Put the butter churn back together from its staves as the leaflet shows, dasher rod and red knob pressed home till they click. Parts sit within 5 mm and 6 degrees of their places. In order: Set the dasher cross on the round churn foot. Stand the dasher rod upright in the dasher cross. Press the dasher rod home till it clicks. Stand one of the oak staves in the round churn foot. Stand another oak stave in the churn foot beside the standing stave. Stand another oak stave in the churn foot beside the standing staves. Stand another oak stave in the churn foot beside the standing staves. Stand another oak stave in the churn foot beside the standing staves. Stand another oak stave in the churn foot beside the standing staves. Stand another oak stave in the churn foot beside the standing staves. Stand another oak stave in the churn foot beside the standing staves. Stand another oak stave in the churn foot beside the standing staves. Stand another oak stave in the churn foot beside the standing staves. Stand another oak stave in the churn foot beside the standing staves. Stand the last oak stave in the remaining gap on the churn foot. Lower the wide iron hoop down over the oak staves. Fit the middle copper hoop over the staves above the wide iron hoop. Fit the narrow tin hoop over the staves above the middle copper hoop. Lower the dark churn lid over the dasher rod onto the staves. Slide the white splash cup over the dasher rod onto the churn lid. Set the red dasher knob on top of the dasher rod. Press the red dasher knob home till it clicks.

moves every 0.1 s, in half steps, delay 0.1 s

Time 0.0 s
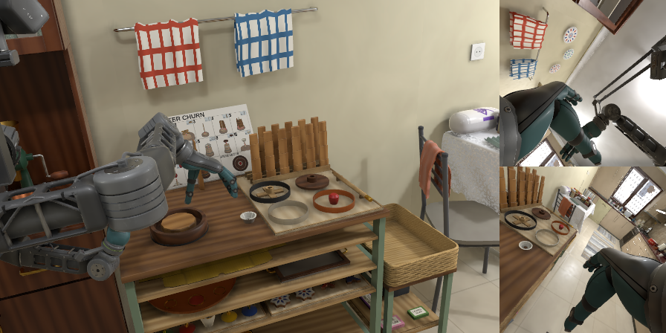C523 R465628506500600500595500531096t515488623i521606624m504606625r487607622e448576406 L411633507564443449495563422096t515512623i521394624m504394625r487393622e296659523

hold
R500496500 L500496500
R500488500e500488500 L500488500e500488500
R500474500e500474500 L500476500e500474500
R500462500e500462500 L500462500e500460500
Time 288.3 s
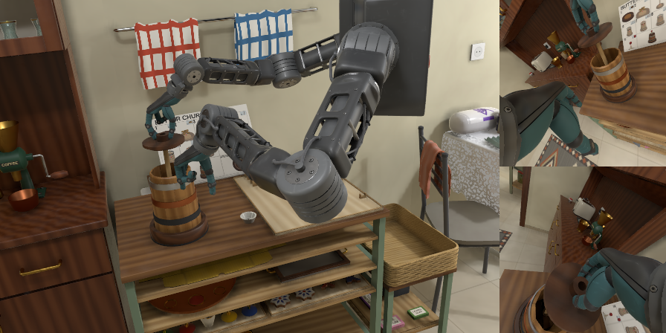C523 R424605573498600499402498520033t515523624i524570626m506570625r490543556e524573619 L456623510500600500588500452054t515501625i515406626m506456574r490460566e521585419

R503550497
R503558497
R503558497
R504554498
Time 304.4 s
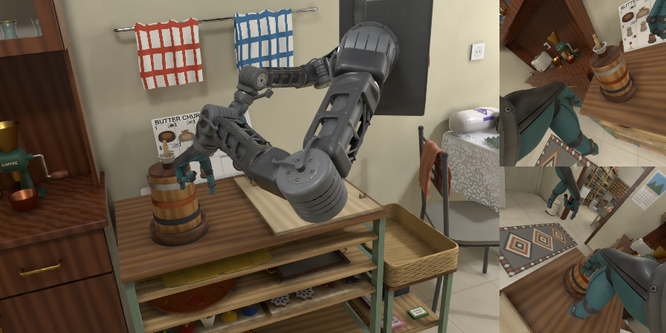C523 R481623583499600502422500438067t515506625i524587625m507587625r490540566e565585660 L456623510500600500588500452054t515501625i515406626m506456574r490460566e521585419

R622568525497444499500
R622568525497446499500
R622570525499446498500
R622568525499446498500
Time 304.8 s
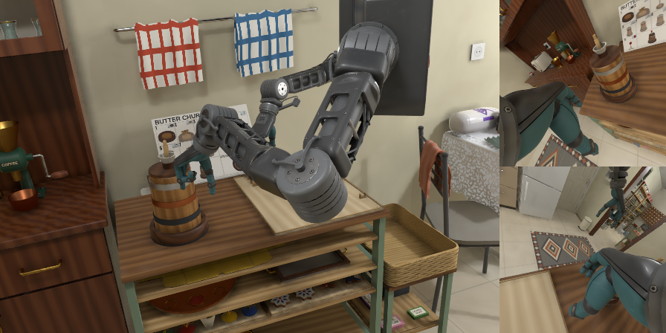C523 R506636587499600501451500413067t515506625i524587625m507587625r490540566e583581668 L456623510500600500588500452054t515501625i515406626m506456574r490460566e521585419

R622568525499444498500
R622566525499444498500
R620566526499446498500
R620564524499448498500
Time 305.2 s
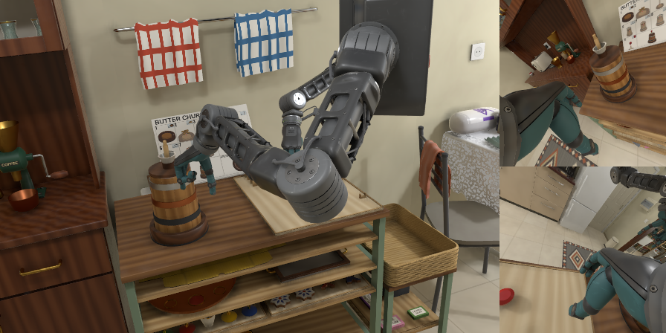C523 R531650592499600500487500401067t515506625i524587625m507587625r490540566e596576672 L456623510500600500588500452054t515501625i515406626m506456574r490460566e521585419

R615562524499448498500
R598554520500454500500
R574542515500466500500
R547524508502478499500
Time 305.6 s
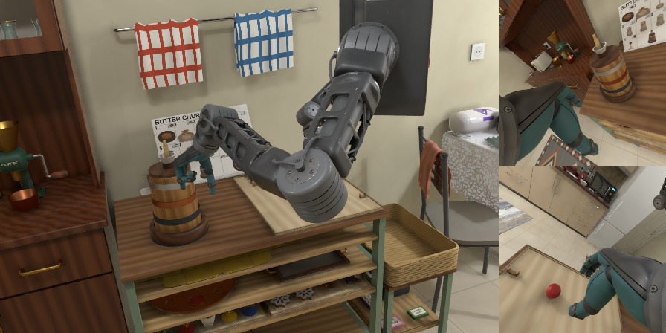C523 R554662597500600500522500402067t515506625i524587625m507587625r490540566e604573672 L456623510500600500588500452054t515501625i515406626m506456574r490460566e521585419

R519510505
hold
R498500501
R500500500
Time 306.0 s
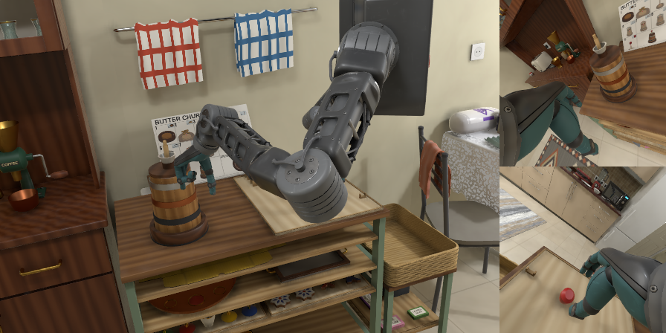C523 R560665598500600500532500405067t515506625i524587625m507587625r490540566e605573672 L456623510500600500588500452054t515501625i515406626m506456574r490460566e521585419

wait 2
R500526500t500505500i500495500m499495501e490510498
R500552500e485524491
R500566500i500496500m500495500e484532488
R502562499t500503500i500498500
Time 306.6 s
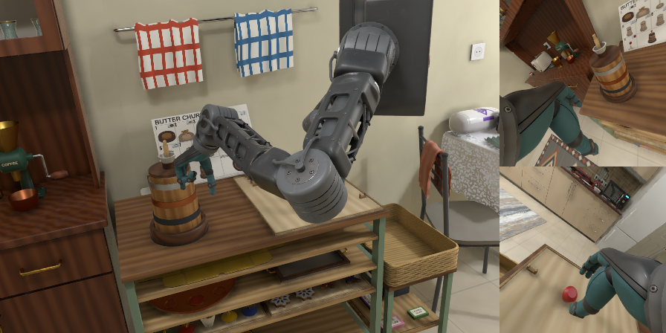C523 R560669598500600500531500405061t515508625i524584625m506585625r490540566e603575672 L456623510500600500588500452054t515501625i515406626m506456574r490460566e521585419

R502550499t500514499i500493500m500493499r500500498
R502536499t500504500i500497500m500497500r500501500
R500518500t500498500i500501500m500501500r500500501
R500506500
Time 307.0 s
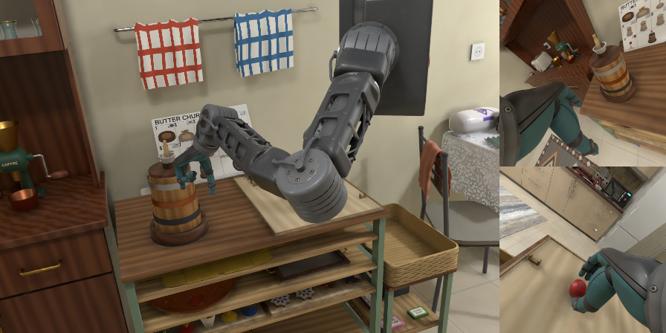C523 R560681598500600500531500405044t515519624i524578625m506578625r490540565e601581669 L456623510500600500588500452054t515501625i515406626m506456574r490460566e521585419

hold
Ri500501500
hold
Rt500505500i500495500m500495500
hold
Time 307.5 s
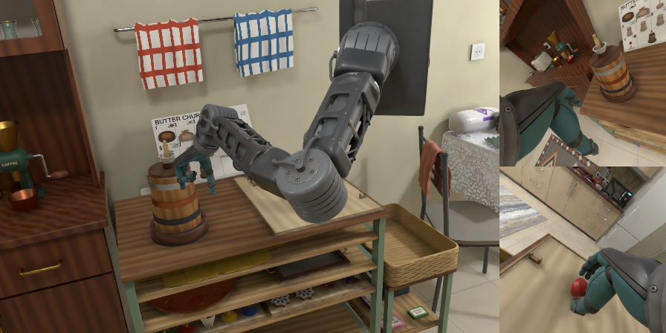C523 R560681598500600500531500405053t515513624i524581625m506581625r490540566e601581669 L456623510500600500588500452054t515501625i515406626m506456574r490460566e521585419

Rt500505500i500495500m500495500
Rt500504500i500495500m500495500
Rt500504500i500495500m500496500
Rt500504500i500495500m500495500
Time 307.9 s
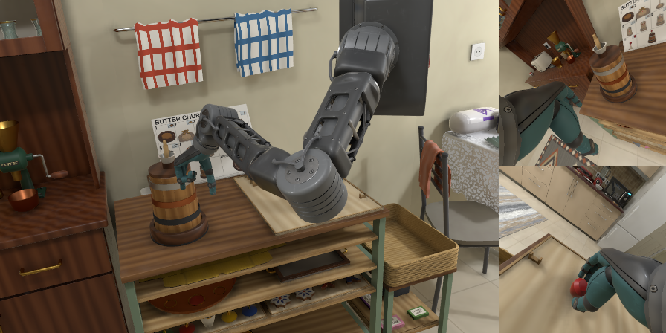C523 R560681598500600500531500405040t515519624i524573625m506573625r490540566e601581669 L456623510500600500588500452054t515501625i515406626m506456574r490460566e521585419

Rt500504500i500495500m500496500
Rt500504500i500495500m500496500
Rt499500500i500499500m500495500
Rt500501500i500499500m499500500
Rt500508498i499496499m500498499r500500499
